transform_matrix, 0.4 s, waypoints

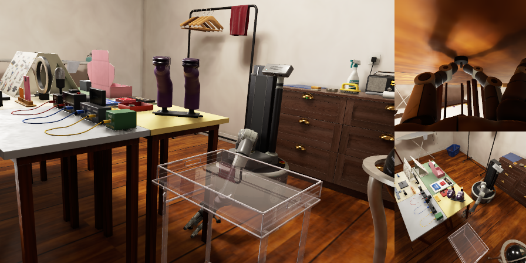R 691 220 33, 48 -49 -72, 74 67 4, 11, tips 0 -18 176, 30 127 155, 0 17 177, -30 126 156. Base. Camera 1716 1571 1017, -59 -77 -23, -80 59 6
matrix: -0.458 0.745 0.485 0.691 0.559 0.666 -0.494 0.220 -0.691 0.044 -0.722 0.033; gripper: 0.011; thumb: 0.000 -0.018 0.176; index: 0.030 0.127 0.155; middle: 0.000 0.017 0.177; ring: -0.030 0.126 0.156
base: 0.000 0.000 0.000

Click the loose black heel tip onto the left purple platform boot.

matrix: -0.462 0.747 0.478 0.692 0.560 0.664 -0.496 0.220 -0.687 0.039 -0.725 0.032; gripper: 0.000; thumb: 0.000 -0.009 0.174; index: 0.030 0.128 0.154; middle: 0.000 0.011 0.175; ring: -0.030 0.125 0.156
base: -0.001 0.000 0.000
